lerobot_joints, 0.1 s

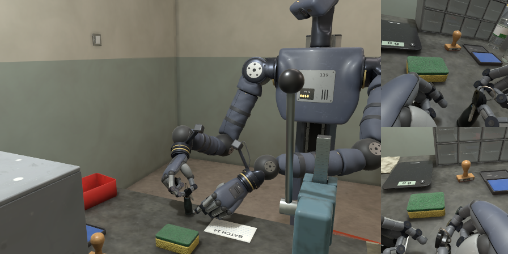R joints 9 20 11 101 42 -65 26, 579 -291 63, 24 59 -77, 94 -34 4, 6, tips 18 32 106, 18 61 108, 6 45 63, -10 43 55, -22 42 51. L joints 46 -5 -69 63 16 -31 92, 578 -248 39, 0 -78 -63, -100 0 0, 25, tips 15 -19 124, 15 -74 126, 6 -43 75, -10 -40 66, -21 -39 60. Torso joints 617. Camera 1345 93 473, -88 -43 -23, -44 90 -1
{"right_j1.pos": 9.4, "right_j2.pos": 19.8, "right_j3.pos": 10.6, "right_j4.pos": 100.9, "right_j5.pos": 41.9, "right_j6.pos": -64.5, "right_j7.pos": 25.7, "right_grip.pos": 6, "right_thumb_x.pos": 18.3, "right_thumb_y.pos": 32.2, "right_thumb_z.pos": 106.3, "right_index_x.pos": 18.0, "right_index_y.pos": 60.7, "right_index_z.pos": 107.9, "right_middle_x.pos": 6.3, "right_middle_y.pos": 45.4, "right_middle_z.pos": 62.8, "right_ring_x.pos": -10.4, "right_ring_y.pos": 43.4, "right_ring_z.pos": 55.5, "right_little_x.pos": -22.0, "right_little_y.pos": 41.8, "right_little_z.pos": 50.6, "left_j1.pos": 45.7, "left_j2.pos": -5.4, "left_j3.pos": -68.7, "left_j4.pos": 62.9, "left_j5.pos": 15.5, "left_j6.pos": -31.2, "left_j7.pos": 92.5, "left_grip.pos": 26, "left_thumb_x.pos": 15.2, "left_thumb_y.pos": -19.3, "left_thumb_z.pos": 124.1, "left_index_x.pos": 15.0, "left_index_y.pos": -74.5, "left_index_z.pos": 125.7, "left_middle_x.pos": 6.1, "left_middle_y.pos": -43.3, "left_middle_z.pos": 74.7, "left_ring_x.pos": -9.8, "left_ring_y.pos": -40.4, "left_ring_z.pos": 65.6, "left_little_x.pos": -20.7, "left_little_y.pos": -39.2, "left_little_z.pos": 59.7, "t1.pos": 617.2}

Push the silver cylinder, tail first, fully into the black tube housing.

{"right_j1.pos": 8.9, "right_j2.pos": 19.7, "right_j3.pos": 9.4, "right_j4.pos": 102.1, "right_j5.pos": 38.6, "right_j6.pos": -63.6, "right_j7.pos": 25.6, "right_grip.pos": 0, "right_thumb_x.pos": 18.4, "right_thumb_y.pos": 53.2, "right_thumb_z.pos": 93.3, "right_index_x.pos": 23.0, "right_index_y.pos": 38.7, "right_index_z.pos": 93.0, "right_middle_x.pos": 6.3, "right_middle_y.pos": 44.6, "right_middle_z.pos": 63.5, "right_ring_x.pos": -10.7, "right_ring_y.pos": 43.7, "right_ring_z.pos": 55.3, "right_little_x.pos": -21.3, "right_little_y.pos": 40.9, "right_little_z.pos": 51.2, "left_j1.pos": 45.9, "left_j2.pos": -5.8, "left_j3.pos": -69.4, "left_j4.pos": 62.0, "left_j5.pos": 15.1, "left_j6.pos": -30.8, "left_j7.pos": 93.4, "left_grip.pos": 26, "left_thumb_x.pos": 15.3, "left_thumb_y.pos": -18.6, "left_thumb_z.pos": 124.2, "left_index_x.pos": 14.8, "left_index_y.pos": -74.6, "left_index_z.pos": 125.7, "left_middle_x.pos": 6.0, "left_middle_y.pos": -44.1, "left_middle_z.pos": 74.4, "left_ring_x.pos": -9.8, "left_ring_y.pos": -40.4, "left_ring_z.pos": 65.4, "left_little_x.pos": -21.1, "left_little_y.pos": -38.7, "left_little_z.pos": 59.2, "t1.pos": 617.1}
